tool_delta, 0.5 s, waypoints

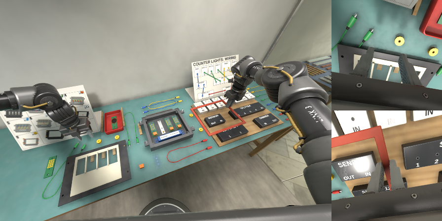R 413 558 556, 0 100 0, 94 0 35, 13. L -431 574 333, 0 100 0, 94 0 34, 48. Base. Camera 1532, 0 74 67, 100 0 0

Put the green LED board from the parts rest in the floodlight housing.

R500499500500501501487 L454385501500499499500 B500500500
